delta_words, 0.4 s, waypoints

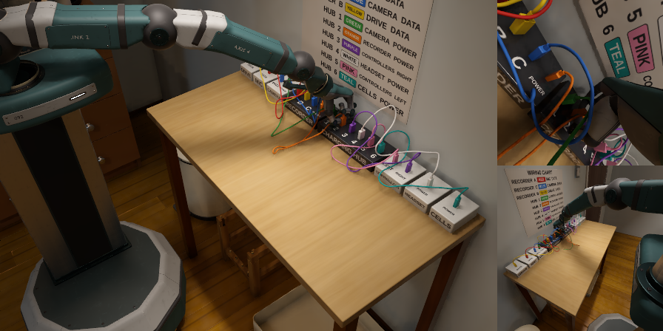R 222 852 1070, 21 93 -29, 81 0 58, 5, tips 18 33 106, 18 61 107, 7 45 62. Base. Camera 897, -3 68 73, 100 5 0

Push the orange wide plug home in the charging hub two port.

R right 1 down 1 near 1 open 8t500494501i499505500m500499512 B500500500
